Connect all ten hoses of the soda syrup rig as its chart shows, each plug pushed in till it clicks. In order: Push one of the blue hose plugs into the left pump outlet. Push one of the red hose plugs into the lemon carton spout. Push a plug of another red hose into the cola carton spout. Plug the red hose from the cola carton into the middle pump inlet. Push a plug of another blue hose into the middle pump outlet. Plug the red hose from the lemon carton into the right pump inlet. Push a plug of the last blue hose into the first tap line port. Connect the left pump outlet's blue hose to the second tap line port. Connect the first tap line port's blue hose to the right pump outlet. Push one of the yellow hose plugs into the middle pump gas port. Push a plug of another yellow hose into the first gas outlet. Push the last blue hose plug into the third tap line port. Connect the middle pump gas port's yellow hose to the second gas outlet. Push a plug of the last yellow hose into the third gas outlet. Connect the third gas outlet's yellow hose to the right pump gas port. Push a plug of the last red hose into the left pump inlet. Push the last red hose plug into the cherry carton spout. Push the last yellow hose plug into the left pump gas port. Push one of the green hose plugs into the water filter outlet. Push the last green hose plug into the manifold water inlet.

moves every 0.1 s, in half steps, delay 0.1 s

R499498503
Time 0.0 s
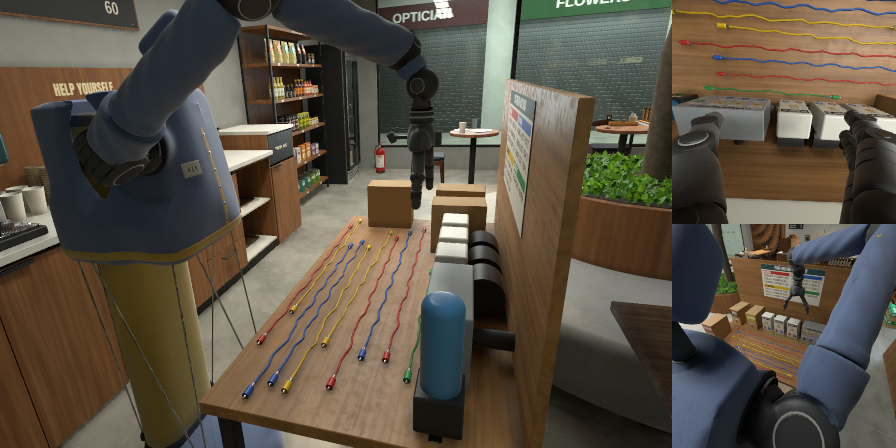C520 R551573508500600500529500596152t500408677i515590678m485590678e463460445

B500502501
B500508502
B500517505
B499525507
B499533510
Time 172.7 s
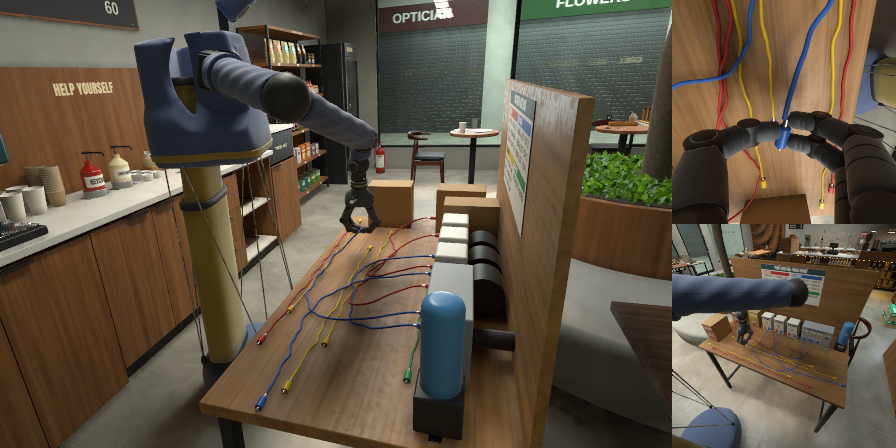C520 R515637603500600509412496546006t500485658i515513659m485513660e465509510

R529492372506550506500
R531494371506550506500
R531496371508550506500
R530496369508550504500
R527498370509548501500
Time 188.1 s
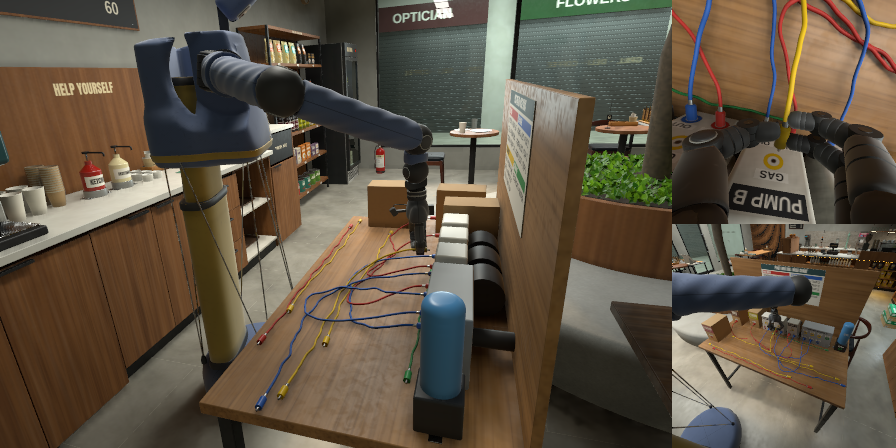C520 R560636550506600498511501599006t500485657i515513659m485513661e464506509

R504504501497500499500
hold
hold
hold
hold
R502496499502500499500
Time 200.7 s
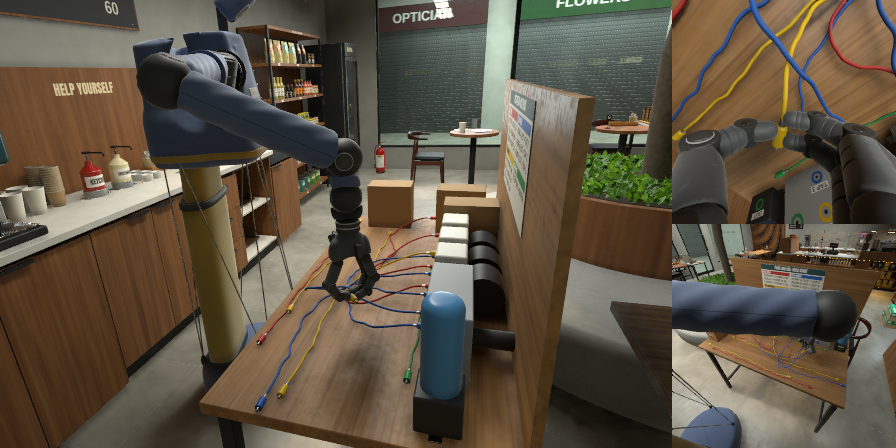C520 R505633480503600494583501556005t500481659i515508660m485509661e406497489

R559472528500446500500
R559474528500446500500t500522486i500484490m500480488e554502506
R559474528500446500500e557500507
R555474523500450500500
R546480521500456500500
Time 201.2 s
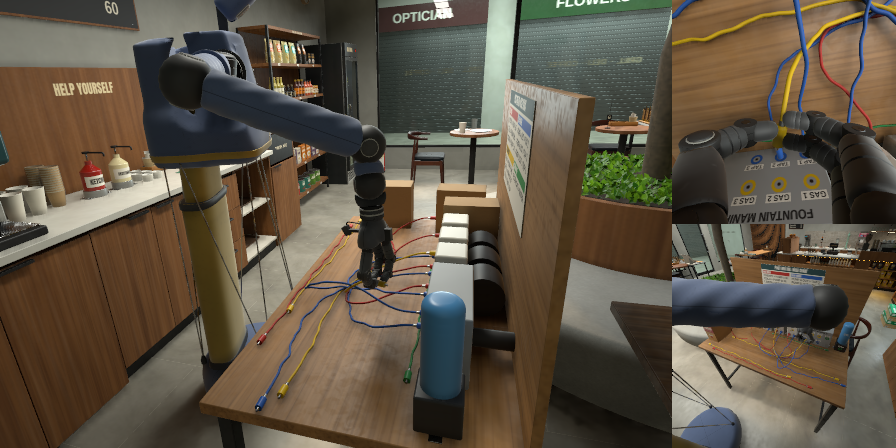C520 R521627486505600496546501589004t500481659i515507660m485509661e417497491

R543486518500464500500
R542496514500470500500
R545512505498480501500
R547526498497488499500
R544534493499494498500
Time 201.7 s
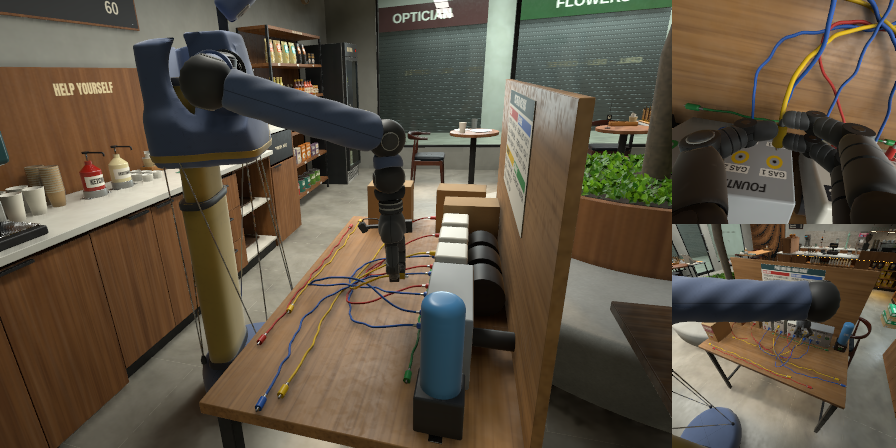C520 R533626490506600498516501599004t500481659i515507660m485509661e428499493

R533534492
R522524495
R514512498
hold
hold
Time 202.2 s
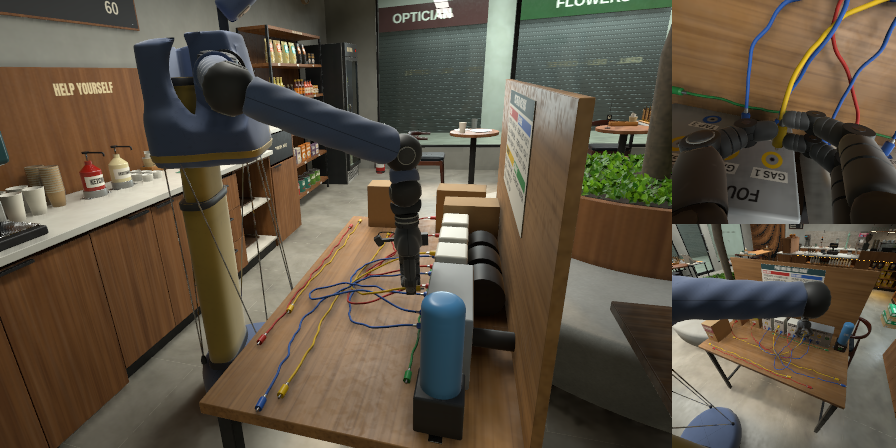C520 R542634488506600498514501599004t500481659i515507660m485509661e437502496

hold
R498496501
R502498499
R508498498
R512496498500502500500
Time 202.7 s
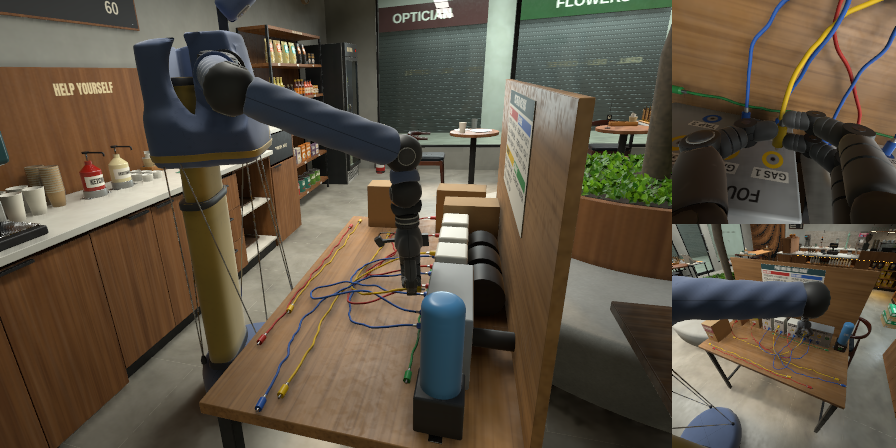C520 R543634488507600498514501599004t500481659i515507660m485509661e437503496

R515496495
R515496495500502500500e528504510
R513496496e528502510
R513494496
R516492497
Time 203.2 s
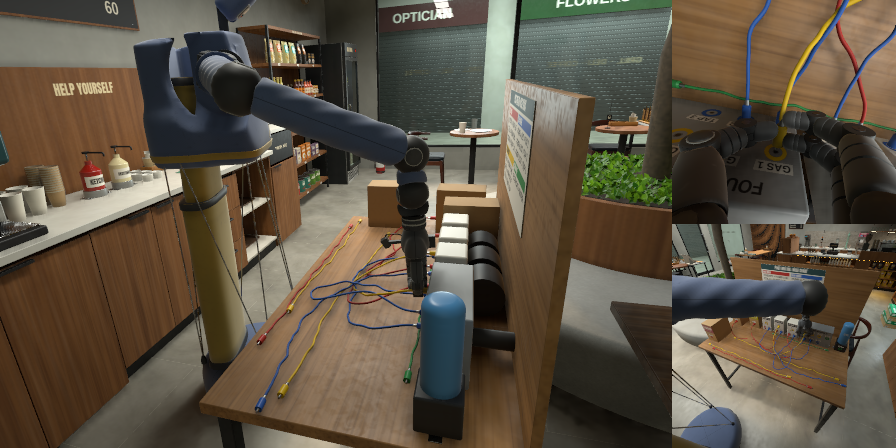C520 R546635486506600498515501599004t500481659i515508660m485509661e442503498

R524492495
R529494493
R534494494
R530494497
R530492497t500522486i500482489
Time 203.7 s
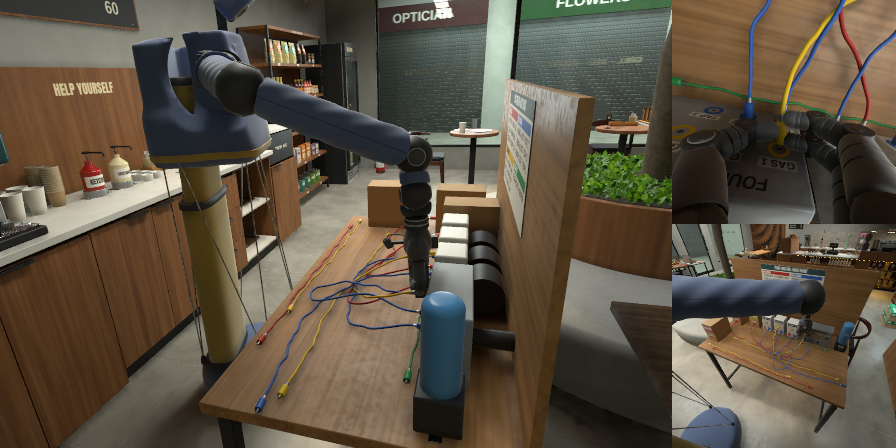C520 R547635485506600498515501599004t500482659i515508661m485510662e444503499

hold
hold
R523490499
R517490501
R509492503
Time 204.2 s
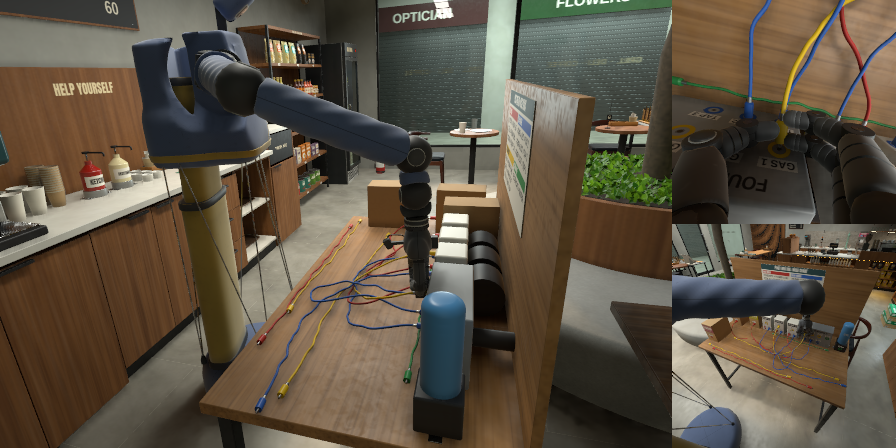C520 R547635485506600497515502599004t500483660i515508662m485510662e444504499

R500490508
R493490511
R485492511i500482488m500478487
R478492509
R477492507
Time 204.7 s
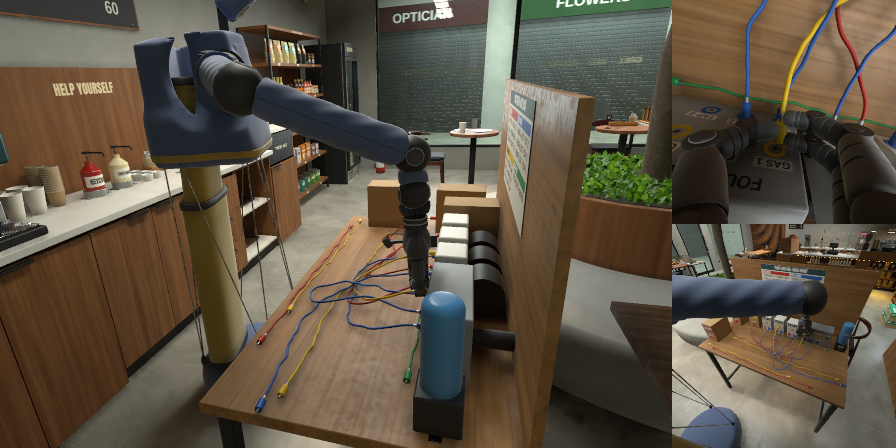C520 R547635487507600498515501599004t500482660i515508661m485510662e441503498

R485494507
Rt500523484
hold
hold
hold
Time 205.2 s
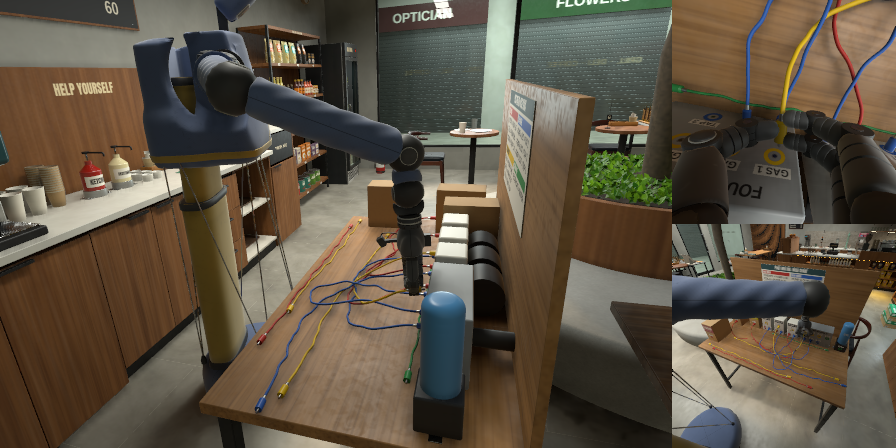C520 R544634487507600498515501599004t500482660i515507661m485510662e439503497

hold
hold
hold
R497488503
R493480504
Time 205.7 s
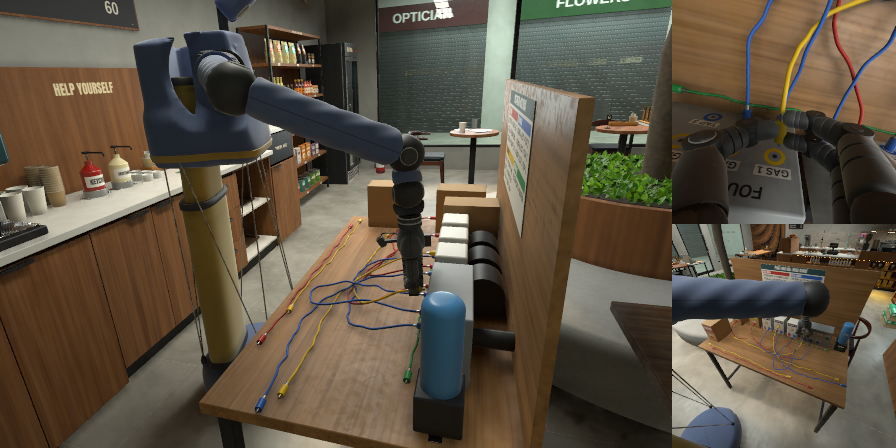C520 R544634487507600498515501599004t500482660i515507661m485510662e439502497

R485466507
R476454510
R460448514
R447450517500502500500
R443462513501508502500
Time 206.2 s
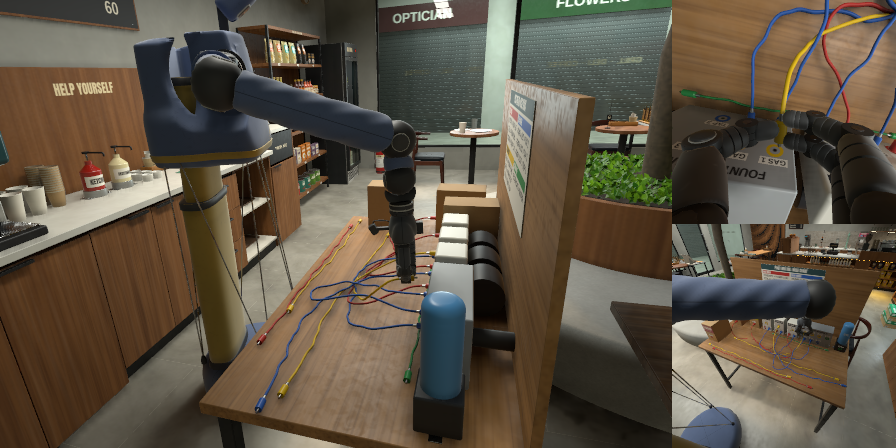C520 R537625489507600497515502599004t500482660i515507662m485510662e431499494

R449478503501516502500
R456498493501524502500
R460510487500530500500
R460520479500540500500
R454526474502546499500
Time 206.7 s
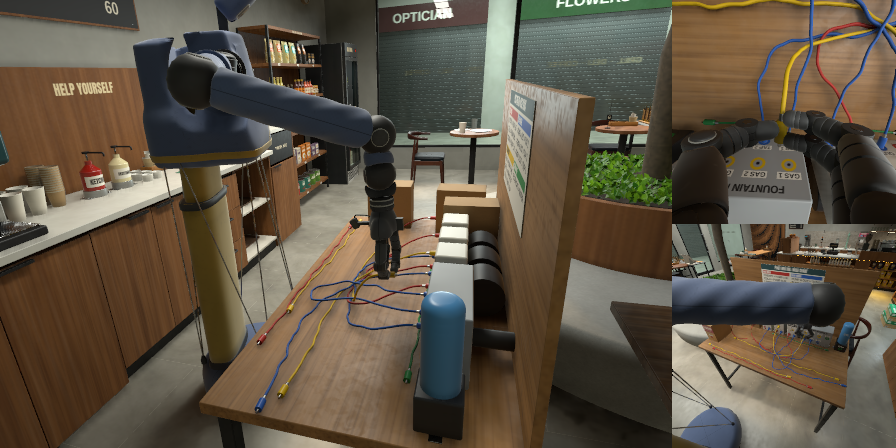C520 R526623487506600496535502594004t500482660i515507661m485510662e420497491

R448530468502552499500
R444534467500554500500
R446534467500556500500
R446536467500556500500
R448534466500556500500
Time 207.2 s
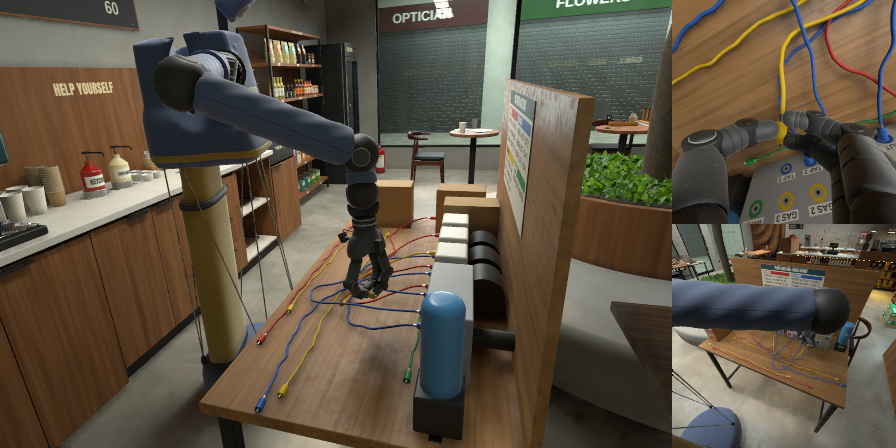C520 R513632478504600494574501567004t500482660i515507661m485510662e412498490

R446534467499556498500
R446534467499556498500
R446532467499556498500
R448532468500554500500
R451530469500550500500
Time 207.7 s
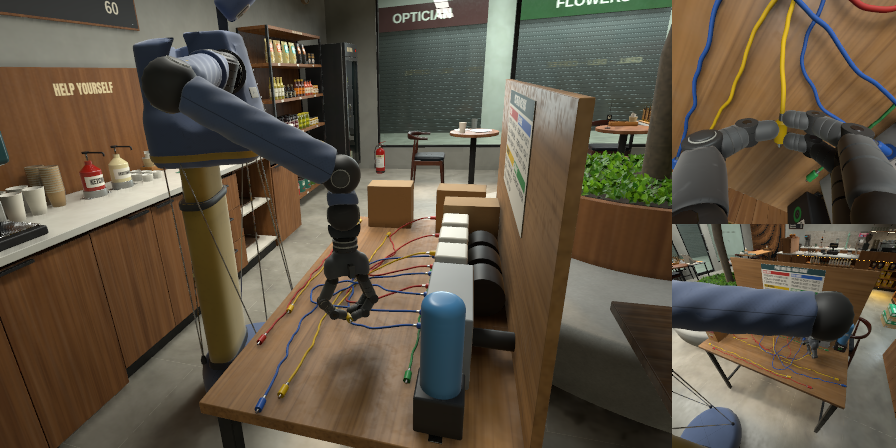C520 R499642468501600493598500522004t500482660i515507661m485510662e407499489

R459524475500544500500
R464522480497536499500
R474524485497528499500
R477528488500520500500
R487532493500512500500e528510502
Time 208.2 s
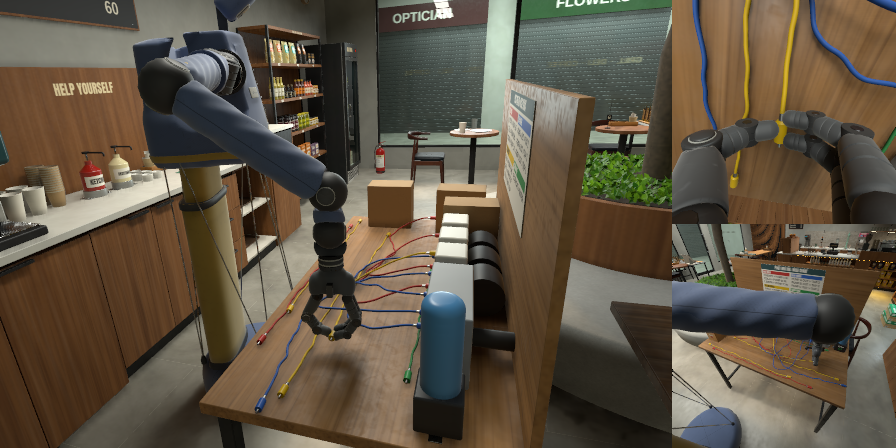C520 R490650462499600493599500488004t500482660i515507661m485510662e405499489

R493534498
R501526502
R496520501
R496508501
hold
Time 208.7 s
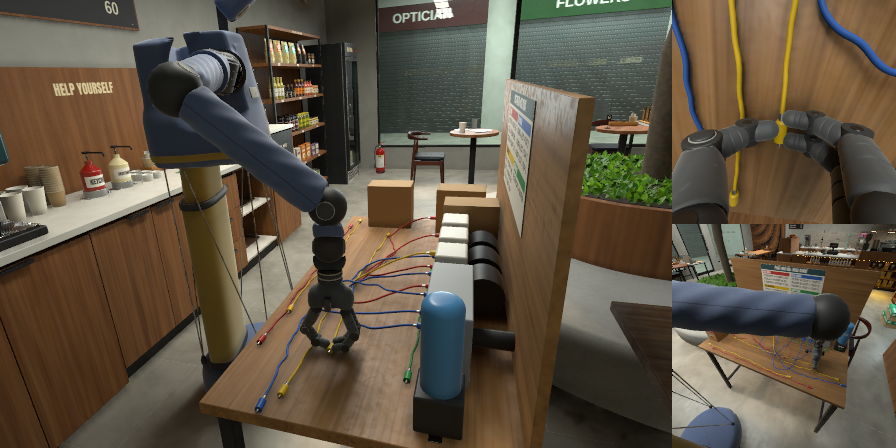C520 R489658461498600493599501485004t500482660i515507661m485510662e409501490

R497496503
hold
Rt500523485
Rt500516489i500490491m500486490
Rt500503497i500504497m500502496
Rt500494498i500515499m500512498
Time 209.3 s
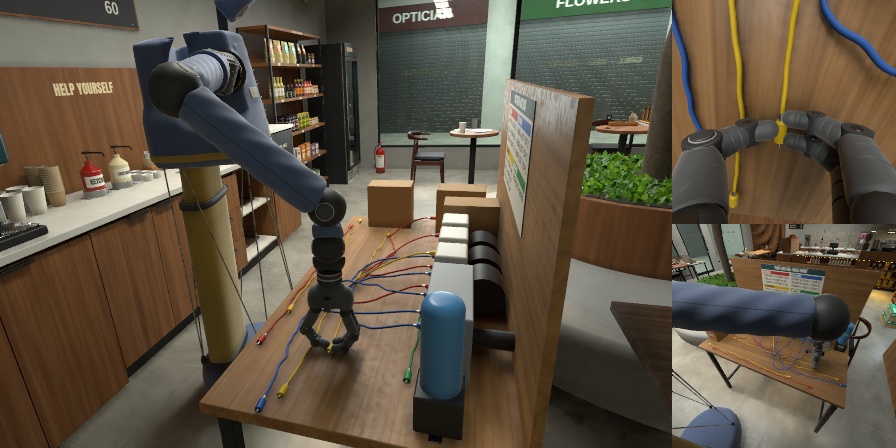C520 R489658461499600493599500485004t500482660i515508661m485510662e409501490

Rt500492499i500516499m500514498
Rt500491500i500515500m500513500
Rt500496500i500506500m500506500
Ri500501500m500501500
Rm500499500
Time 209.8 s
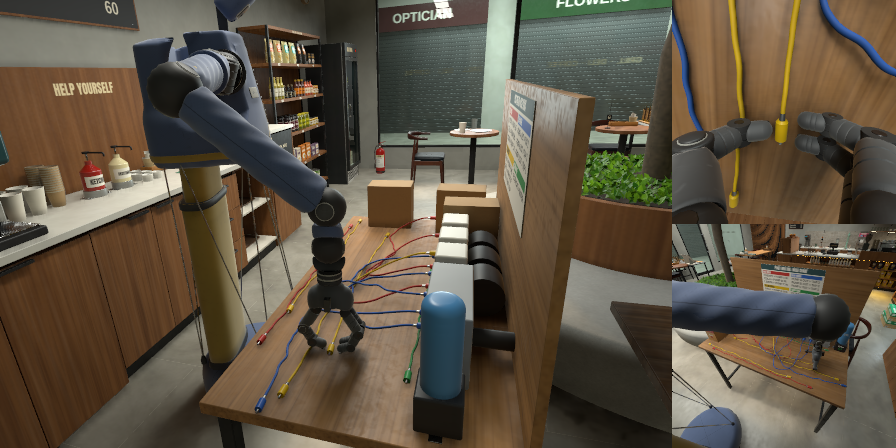C520 R489658461499600493599500485027t500474658i515524660m485524660e409501490

Rt500501500
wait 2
R499488503
R499480503t500505498i500496499m500496499
R499464503t500503500i500497500m500497500
R499450503t500504498i500497499m500496499
R497442503500496500500t500510495i500491496m500491496
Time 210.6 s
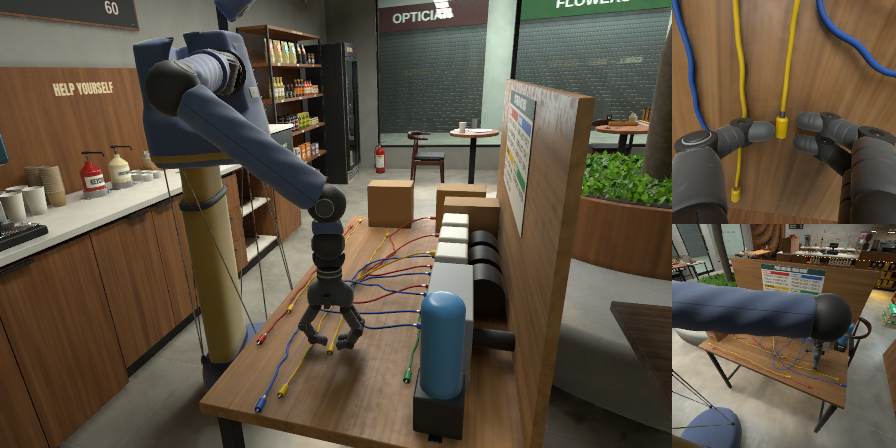C520 R489655461499600493599500485021t500478657i515521659m485521659e407500490

R495444506500492500500t500501500i500498500m500498500
R496456508501488502500t500505499i500495499m500495499
R498470507501488502500t500494504i500504503m500504503
R498488507503488501500
R497500505503490501500
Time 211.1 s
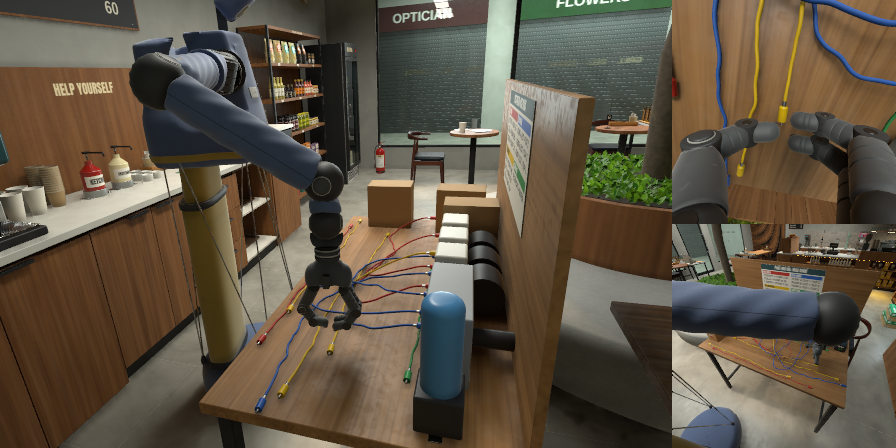C520 R489643462499600493600501492011t500483656i515516658m485516658e401497489

R497516505501494502500
R497528503
R497526503
R499516503
R497506503
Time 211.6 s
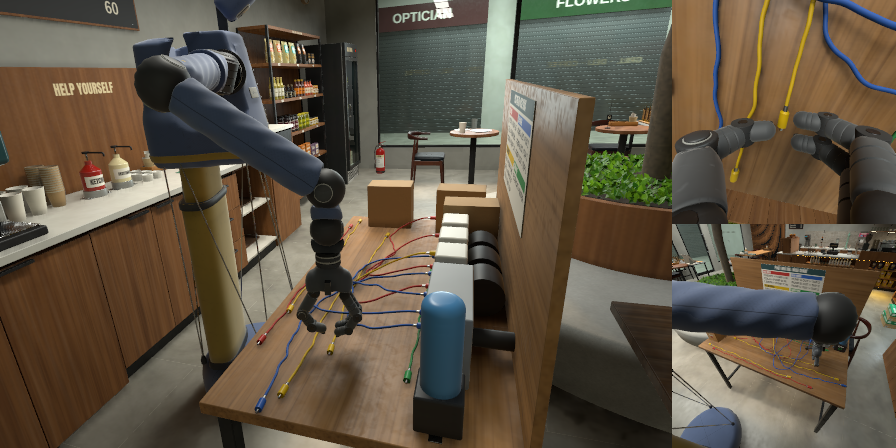C520 R489648463498600493600502497019t500478659i515520660m485520660e403498489

hold
hold
hold
R498504501499498498500
R498512501499496498500
